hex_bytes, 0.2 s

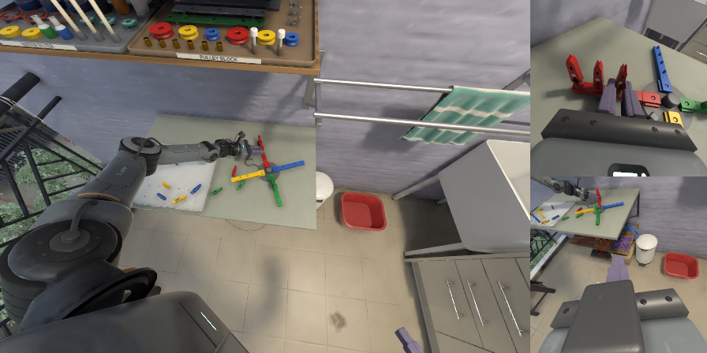R 348 579 -154, -27 43 86, 95 0 30, 0. L -24 768 544, 86 44 25, 28 -2 -96, 15. Base. Camera 808, 0 89 45, 100 0 0

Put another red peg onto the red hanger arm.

800800800800800800FFF79380382D800800800FEE800800800
